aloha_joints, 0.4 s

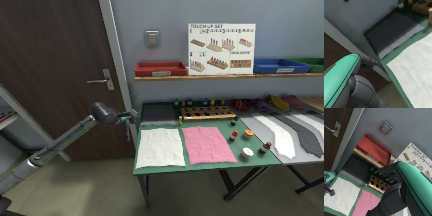R joints 142 4 -65 60 83 -115 56, 430 30 1388, 0 0 -100, 100 0 0, 96, tips 15 -12 123, 21 106 124, 4 106 125, -13 107 122, -28 104 102. L joints 44 45 -39 112 39 -76 44, 540 161 874, -2 -12 -99, -100 5 1, 96, tips 15 12 123, 21 -106 124, 4 -106 125, -13 -107 122, -28 -104 102. Torso joints 231. Base. Head 0 28. Camera 154 0 1298, 81 0 -59, 0 -100 0
[0.768, 0.782, -0.686, 1.950, 0.677, -1.324, 0.772, 1.00, 0.015, 0.012, 0.123, 0.021, -0.106, 0.124, 0.004, -0.106, 0.125, -0.013, -0.107, 0.122, -0.028, -0.104, 0.102, 2.470, 0.072, -1.136, 1.051, 1.446, -2.011, 0.975, 1.00, 0.015, -0.012, 0.123, 0.021, 0.106, 0.124, 0.004, 0.106, 0.125, -0.013, 0.107, 0.122, -0.028, 0.104, 0.102, 0.231, 0.000, 0.000, 0.000, 0.002, 0.490]

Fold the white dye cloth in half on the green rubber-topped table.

[0.759, 0.705, -0.757, 1.956, 0.578, -1.326, 0.802, 1.00, 0.015, 0.012, 0.123, 0.021, -0.106, 0.124, 0.004, -0.106, 0.125, -0.013, -0.107, 0.122, -0.028, -0.104, 0.102, 2.470, 0.072, -1.136, 1.050, 1.446, -2.011, 0.975, 1.00, 0.015, -0.012, 0.123, 0.021, 0.106, 0.124, 0.004, 0.106, 0.125, -0.013, 0.107, 0.122, -0.028, 0.104, 0.102, 0.231, 0.000, 0.000, 0.000, 0.002, 0.489]
